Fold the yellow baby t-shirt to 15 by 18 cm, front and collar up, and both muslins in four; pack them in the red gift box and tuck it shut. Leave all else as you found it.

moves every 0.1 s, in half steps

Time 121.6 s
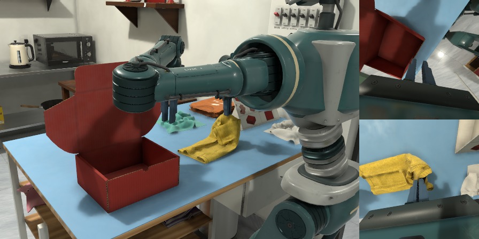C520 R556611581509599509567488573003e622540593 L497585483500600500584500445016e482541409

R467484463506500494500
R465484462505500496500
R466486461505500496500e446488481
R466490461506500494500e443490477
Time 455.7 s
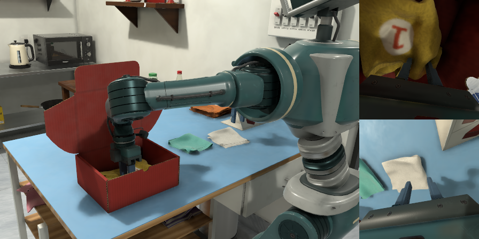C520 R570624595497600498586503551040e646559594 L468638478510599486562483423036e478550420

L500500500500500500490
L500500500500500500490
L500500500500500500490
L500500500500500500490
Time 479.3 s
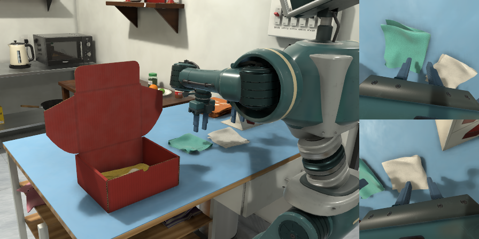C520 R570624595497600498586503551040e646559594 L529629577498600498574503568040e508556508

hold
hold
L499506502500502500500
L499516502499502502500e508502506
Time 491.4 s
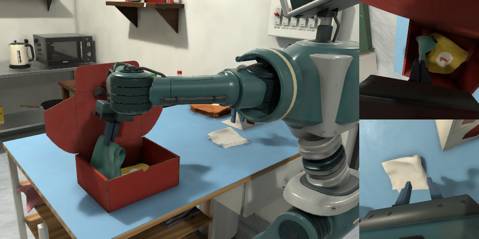C520 R570624596497600498586503551040e646559594 L452605479479597485574526562003e480545414

L505522503
L508520506
L512518511
L517516514
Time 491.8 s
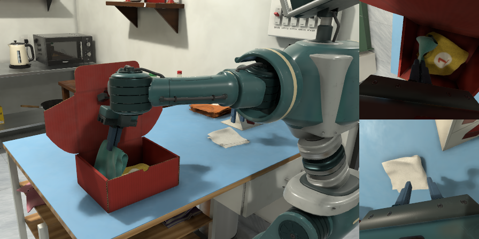C520 R570624596497600498586503551040e646559594 L455610481479597484574526562003e480545416

L519516515
L519514515501500498500
L517514514502500497500
L519514515503500495500
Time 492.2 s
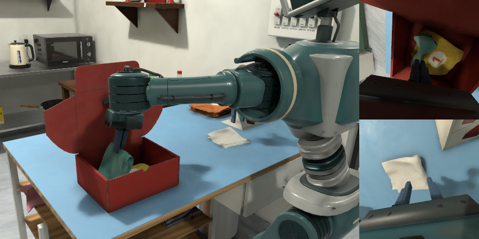C520 R570624596497600498586503551040e646559594 L458613484480597485575525562003e479546418

L519516515503500495500
L517516514503500495500
L517516514506500494500
L517516514506500494500
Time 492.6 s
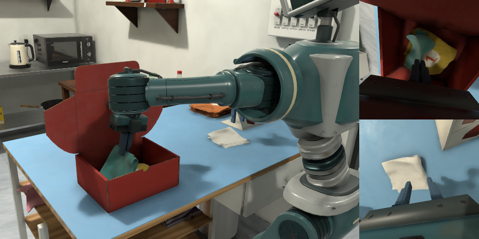C520 R570624596497600498586503551040e646559594 L463617487485598489576519563003e478547420

Re500502500 L517516514506500492500e497496508
L517516514506500492500
L517516514506500492500
L516518513506500492500
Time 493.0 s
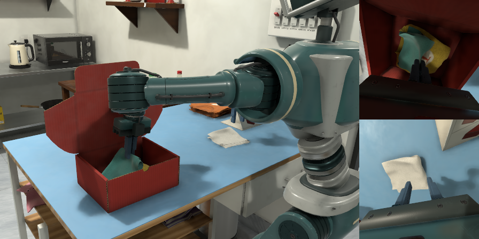C520 R570624596497600498586503551040e646559594 L467620490491599493576511563003e478547421

L511516512507500493500
L510512507
L503506502501500498500
L500502500501500498500
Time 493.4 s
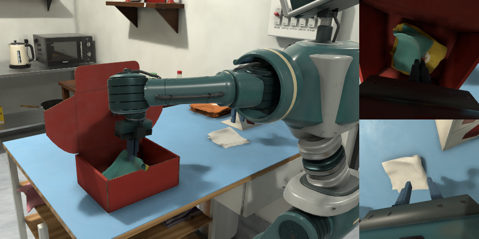C520 R570624596497600498586503551040e646559594 L468623492494600496577507564003e477548422

L500500500
hold
hold
L502504504501500498500
L506510506503500495500
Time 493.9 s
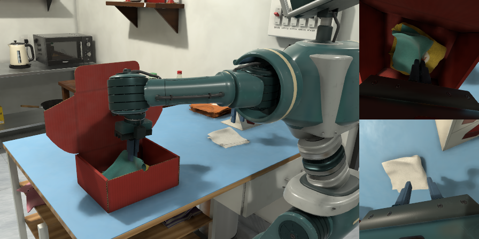C520 R570624596497600498586503551040e646559594 L469623492496600497577506564003e477548422

L511516509506500492500
L514518512509500489500
L514520512511500488500
L512522511509500489500
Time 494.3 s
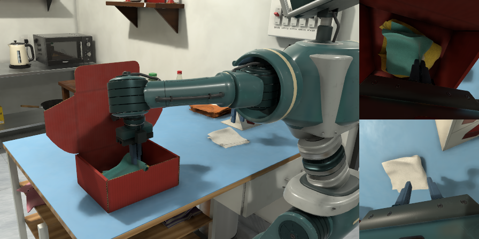C520 R570624596497600498586503551040e646559594 L471627494503600502577496564003e478549421

L511524509509500489500
L512522508508500488500
L508518506507500490500
L507512504504500493500
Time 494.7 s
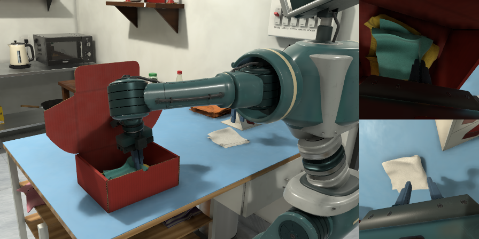C520 R570624596497600498586503551040e646559594 L474632496511599508576486564003e478551421

L503506502
hold
hold
L502500501501500498522
L503500502
